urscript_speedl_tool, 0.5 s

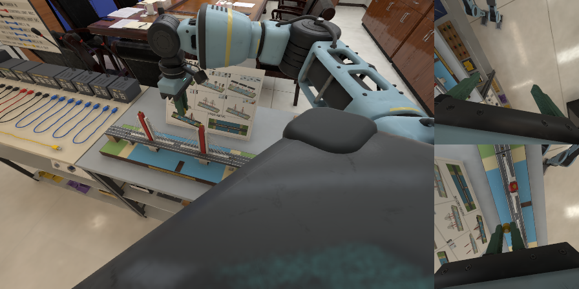R -110 349 427, 1 100 0, -30 1 -95, 17. L -420 212 -30, 0 100 0, -79 0 -62, 110. Base. Head -38 51. Camera 1392, 0 78 63, 100 0 0

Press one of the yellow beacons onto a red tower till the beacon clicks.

speedl(in_tool([-0.238, 0.054, -0.031, 0.00, -0.01, -0.02]), a=5) # right
rq_move(255) # right
speedl(in_tool([0.000, 0.000, 0.000, 0.00, 0.00, 0.00]), a=5) # left
rq_move(0) # left
set_base([0.000, 0.000, 0.000])
set_head([0.00, 0.00])
